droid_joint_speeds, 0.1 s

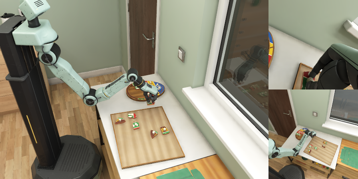R joints -7 26 102 -1 -91 1, 704 88 847, 1 -1 -100, 100 9 1, 2, tips 19 41 148, 22 70 150, 8 54 76, -13 52 67. Torso joints 530. Base. Camera 762 -1345 2025, -10 79 -60, 99 11 -2

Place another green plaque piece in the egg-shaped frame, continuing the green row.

[-0.50, -0.13, 0.18, -0.18, -0.08, 0.24, 1.00, 0.000, 0.000, 0.000, 0.000, 0.000, 0.000, 0.000, 0.000, 0.000, 0.000, 0.000, 0.000, 0.000, 0.000, 0.000, 0.00]
